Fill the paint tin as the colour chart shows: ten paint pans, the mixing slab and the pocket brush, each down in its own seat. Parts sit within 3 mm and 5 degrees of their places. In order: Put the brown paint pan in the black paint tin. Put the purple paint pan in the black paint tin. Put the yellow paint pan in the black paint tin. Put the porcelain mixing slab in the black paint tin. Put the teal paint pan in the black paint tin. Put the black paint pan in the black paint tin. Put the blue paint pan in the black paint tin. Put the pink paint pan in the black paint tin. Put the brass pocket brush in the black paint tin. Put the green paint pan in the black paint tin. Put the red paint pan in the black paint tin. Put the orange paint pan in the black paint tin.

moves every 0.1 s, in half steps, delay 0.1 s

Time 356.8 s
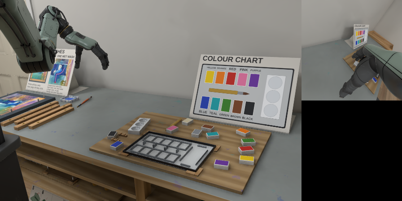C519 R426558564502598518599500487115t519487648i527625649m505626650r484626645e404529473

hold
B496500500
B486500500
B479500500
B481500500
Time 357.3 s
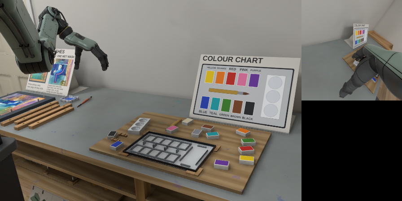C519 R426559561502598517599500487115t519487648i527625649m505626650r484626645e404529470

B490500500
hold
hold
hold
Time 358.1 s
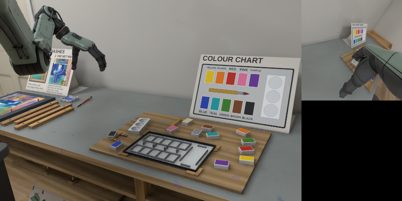C519 R424557556502598518599500487115t519487648i527625649m505626650r484626645e403529465

hold
hold
hold
R500496496
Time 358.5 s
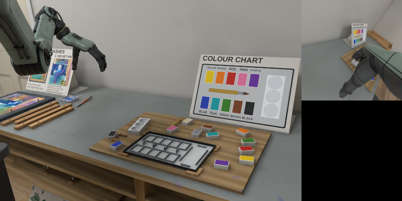C519 R424558557502598518599500487115t519487648i527625649m505626650r484626645e403529465

Re500512504
R501500502e499520507
Re498524510
Re499522512
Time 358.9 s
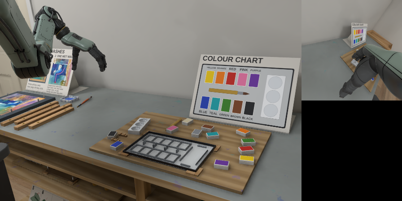C519 R425558557502598518599500487115t519487648i527625649m505626650r484626645e403532466

Re498524510
R500498500e498522510
Re499518507
R500502500
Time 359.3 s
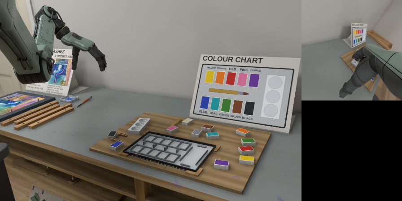C519 R425558557502598518599500487115t519487648i527625649m505626650r484626645e402538468

hold
hold
Rm500499500
Ri498500500m500482499r500490501
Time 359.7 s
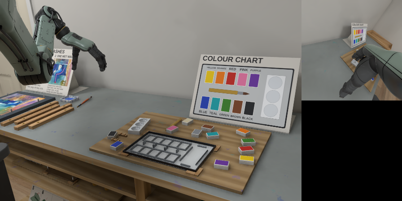C519 R424558557502598518599500487115t519487648i527625649m505626650r484626645e402538468

Ri495500500m500452485r500456495
Ri493500499m502437458r502427464
Rm503452445r503440441
Rm502478460r503473448
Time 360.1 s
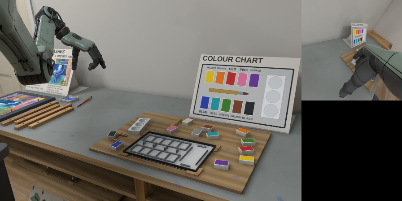C519 R424558557502598518599500487085t519487647i520625648m507558608r486552609e402538468

Rr501496472
Rm500499495
Rr500500495
hold
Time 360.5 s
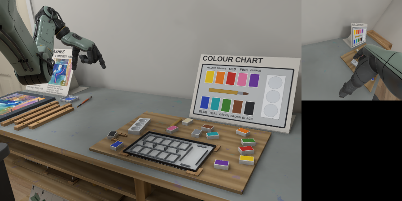C519 R425558557502598518599500487083t520487647i520625648m508553590r487548581e402538468

hold
hold
hold
R518506495496496500500t500501500i500495501
R538516486494490501500t500504501i500489502
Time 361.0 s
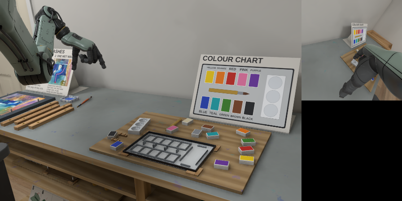C519 R426558556502599517599500488082t520487648i520623649m508553590r487548579e403538468

R559524480489486501500t500507501i500488501
R577532475485482501500t500509501i500488501
R586534470484480500500t500510500i500490500
R590538468483478498500t500510500i500490500
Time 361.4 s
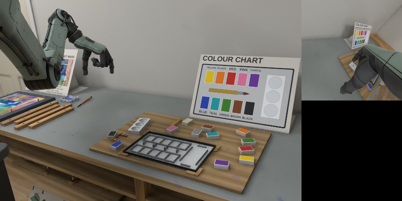C519 R441565550500600506600500502063t520498649i520607650m508553590r487548579e411543463

R590538468483478498500t500510500i500490500
R588538469483478498500t500511500i500489500
R588538469482480496500t500511500i500489500
R588538469484480495500t500511500i500489500
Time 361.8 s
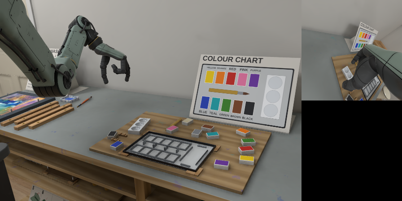C519 R461573543501600493598500518043t520511649i520593650m508553590r487548579e420547458

R587538467483478493500t500510500i500495500
R587538467483478493500t500510500i500496500
R588538469485478492500t500501500i500497500
R587540467485478492500t500510498i501485497m500500497r500500498
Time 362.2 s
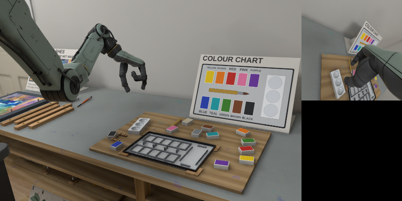C519 R481582535508598480594500535028t520522649i520587650m508552590r487548579e428550453

R587540467485478492500t500501500i499499500m500500499r500500501
R587538467485478490500t500503500m500500501r500500501
R587538467485480490500
R584538467485480490500
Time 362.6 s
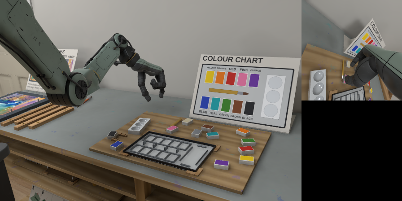C519 R501590528518594470587500550024t520525648i520585650m508552590r487548580e434551448

R585540468487478489500
R584540467486478487500
R586538466488478486500
R586538466488478486500
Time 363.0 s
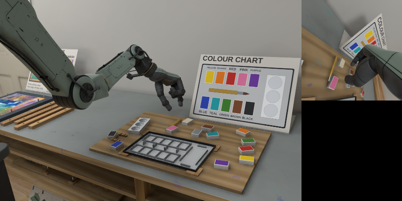C519 R518598521529589464578500562024t520526648i520586650m508553590r487548580e438552445

R586540466488478486500
R584540467490478485500
R579538469491478487500
R571534471492480489500
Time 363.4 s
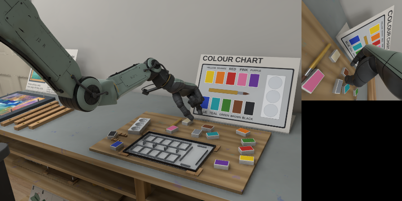C519 R540607512545581462565500576024t520526648i520586650m508553590r487548580e445552440

R556524477494486489500
R537516485498490492500
R518508495500494496500
hold
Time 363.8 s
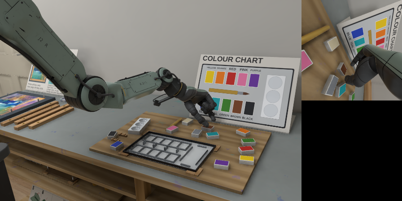C519 R549611509552577463559499580024t520526648i520586650m508553590r487548580e448551439

R500498500
hold
R500502500t500501500
R499514498
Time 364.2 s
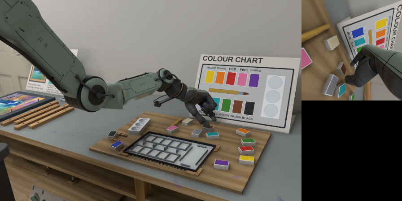C519 R549612509552577463559498581024t520526648i520586650m508553590r487548580e449552439

R498526496499498498500
R498526496
R499518498
R500510500
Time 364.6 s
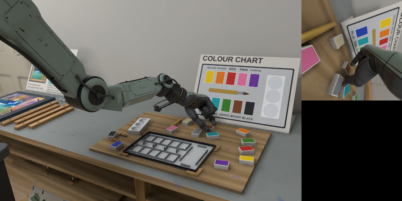C519 R549617508553576463558498581023t520527648i520586650m508553590r487548580e449551439

hold
R500500500
hold
Ri500498500
Rt500504500i501494500
Rt500508500i501491500
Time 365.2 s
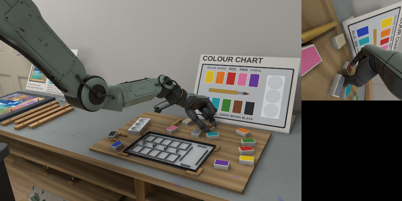C519 R549617508553576463558498581023t520527648i520585650m508553590r487548580e449551439

Rt500510500i501489500
Rt499509500i500494500
Rt500500499i500497499m500500499
Rt501504498i501493497m500500497r500500498
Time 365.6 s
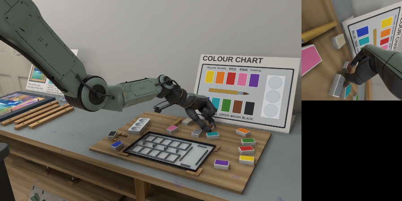C519 R549617508553576463558498581013t519533649i520578651m508552590r487548580e449551439

Rt501508497i502489496m500499496r500500496
Rt501510498i501491498m500500496
Rt501511498m500500496r500500496
Rm500500496r500500497
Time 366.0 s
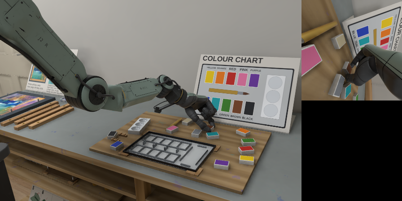C519 R549617508553576463558498581013t520532648i521576650m508552586r487548576e449551439

Rt501509498m500500496r500500497
Rm500500496r500501497
R500498500
R500488500m500500496r500501497
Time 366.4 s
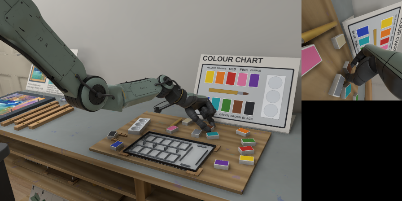C519 R549617508553576463558498581013t520533648i521577650m508553581r487549572e449551439

R499476498
R495464496500496500500m500501497r500501497
R491460491500490500500
R481468481500484500500
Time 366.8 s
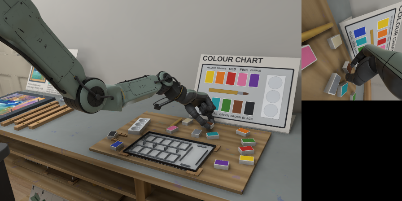C519 R548612508554576464557498582013t520533648i520577650m508553577r487550569e448553437

R472478474500476500500r500502499
R466490466500468500500
R461498462500464500500
R460502460500462500500
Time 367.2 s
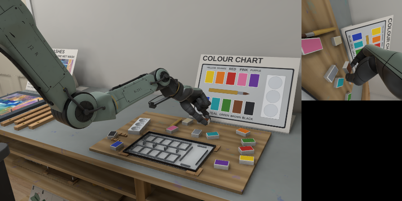C519 R542607502560576477538498592013t520533648i520577650m508554576r487552567e438562422

R462502459500462500500
R462502459500464500500
R463502461498464501500
R463502461498462501500
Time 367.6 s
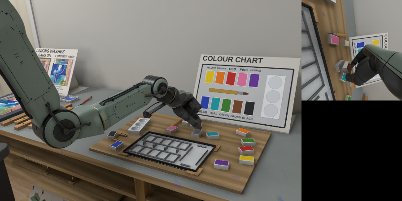C519 R533607494565576495511498599013t520533648i520577650m508554576r487552567e430566410

R463502461501462502500
R462502459501462502500
R462502459498462501500
R465502460498462501500
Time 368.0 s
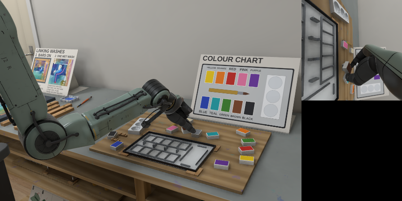C519 R526607487564576511485498599013t520533648i520577650m508554576r487552567e426567405

R466502462499462503500
R466502462499464503500
R466504462498464501500
R466504462498462501500
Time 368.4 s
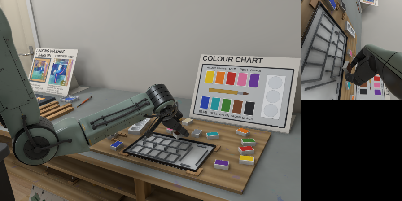C519 R517607479558576529457498590013t520533648i520577650m508554576r487552567e423568401

R466502462499462503500
R466502462499462503500
R466504462499462503500
R468508465499464503500
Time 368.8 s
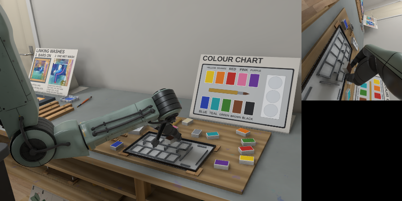C519 R508607471546576546430498572013t520533648i520577650m508554576r487552567e424568399

R471512468498468501500
R480520475496476502500
R486524482497482504500
R494516492
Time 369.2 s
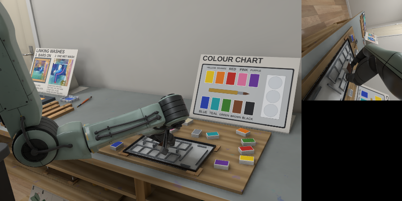C519 R502610465535576555417499555013t520533648i520577650m508554576r487552567e427567399

R498506496498498501500
hold
hold
R497504504
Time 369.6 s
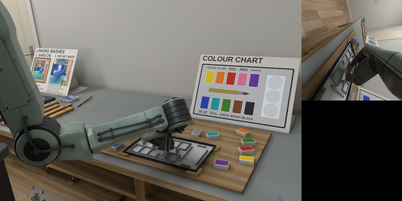C519 R501611464533576555415498553013t520533648i520577650m508554576r487552567e427567399

R496508505500502500500
R496514502
R498516501500502500500
R500516500
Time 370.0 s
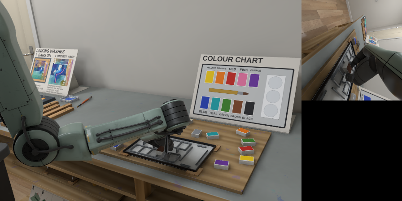C519 R501613465534576555416498554013t520533648i520577650m508554576r487552567e426568399

R500514500
R500510500
R500508500
hold
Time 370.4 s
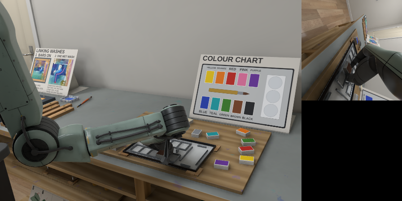C519 R501616465534576555416498554013t520533648i521577650m508554576r487552567e426568399

hold
Rt500507499i501492498
R500502500498500501500t500502500i500497500
Rt500499500i500501500
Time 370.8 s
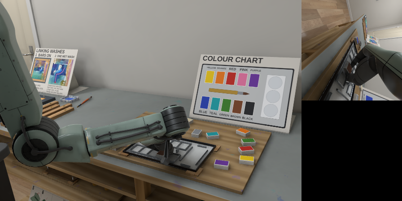C519 R501616465534576555416498554014t519532648i520577650m508554576r487552567e426568399

R500502500498500501500
R501502502496500502500t501499500i500501500
R501500502i500501500
R500492500502500499500t501497500i500503500
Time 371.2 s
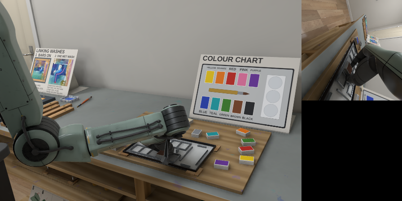C519 R501616465533578554416498554016t519531649i520579650m508554576r487552567e426568399

R499480498504502498500t501493500i499509499m500499503r500498503
R503468496504504498500t500490500i499511499m500500505r500497507
R509462495504508498500t499489500i499511500m500500507r500497508
R516468492502516499500t500491500i500508500m500500507r500498507
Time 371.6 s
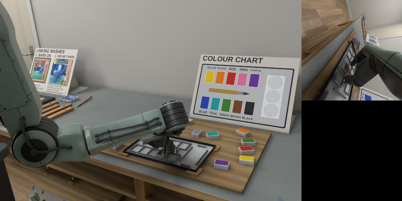C519 R501611464535576554417498556029t520523649i519589650m508553580r487549572e425568399

R523478488504522498500t500496500m500500507r500499505
R528490485503528496500m500499506
R532498483503534496500r500500502
R535500481504536495500
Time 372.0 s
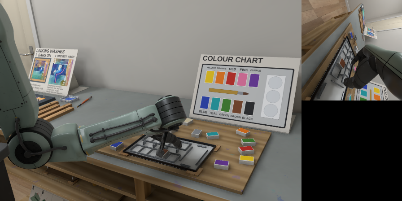C519 R506607462544575549427498568038t519517649i520595650m508553588r487548578e422568398

R535500481503534494500
R536500483503534494500
R534502484503536494500
R534500484502536495500
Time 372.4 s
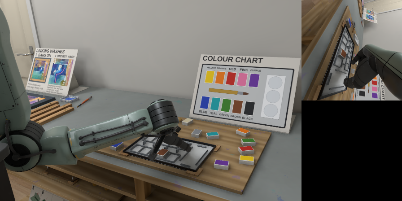C519 R516607457560572536450498587038t520517649i520595650m508552589r487548579e415569396

R534500482502534495500
R536502483502534495500
R537502485501536493500
R537500485501536493500
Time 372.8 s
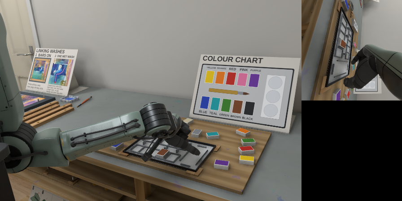C519 R523607453568570522471498596038t520517649i520595650m508552589r487548579e412569396

R534500484501534493500
R535500486499534494500
R537502485499536494500
R539500484499536494500
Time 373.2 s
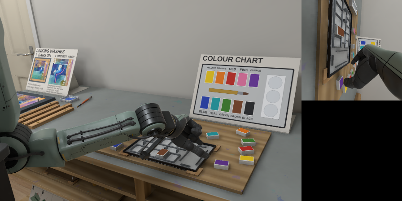C519 R532607448574567503498499600038t520517649i520595650m508552589r487548579e410569395

R538500486499534494500
R536504487499532494500
R532510488499528494500
R525518491500522496500
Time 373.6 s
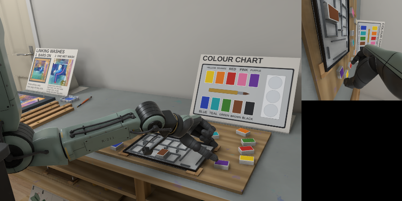C519 R541608443575564481526498596038t520517649i520595650m508552589r487548579e413569396

R518522495498516496500
R509514500
R503504501499502498500
hold
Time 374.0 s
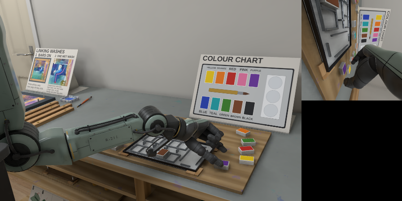C519 R544611442574562473535499593038t520517649i520595650m508552589r487548579e414569397

hold
R500516500t500502500i500499500
R500530500501502502500t500505500i500495500
R500528500t500508500i500492500
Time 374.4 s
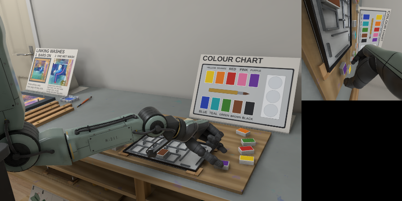C519 R544613442574562473536498593037t519517649i520595650m508552589r487548579e414569397

R501518502t500510500i500490500
R498510501t500510500i501489500
Rt500510500i501489500
Rt500510500i501489500
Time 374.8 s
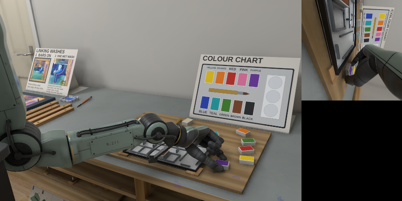C519 R544617442573562472537498593019t520529649i520582650m508552589r487548579e415569397

R500500500t500509500i500496500
Rt500500499i500498499
Rt501503498i501494498m500500498r500501498
R500498500t501507497i502490497m500499496r500500496
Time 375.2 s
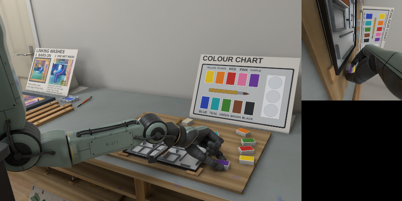C519 R544617442573562472536498593014t519532649i520579650m508552589r487548579e415569397

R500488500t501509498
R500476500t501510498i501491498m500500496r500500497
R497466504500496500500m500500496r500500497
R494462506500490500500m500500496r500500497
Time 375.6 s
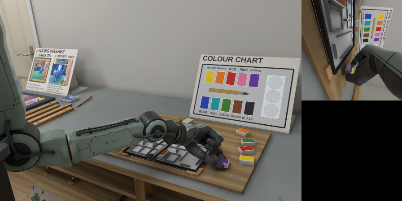C519 R544614442573562473536498593012t520533648i521577650m508552584r487548575e414569397

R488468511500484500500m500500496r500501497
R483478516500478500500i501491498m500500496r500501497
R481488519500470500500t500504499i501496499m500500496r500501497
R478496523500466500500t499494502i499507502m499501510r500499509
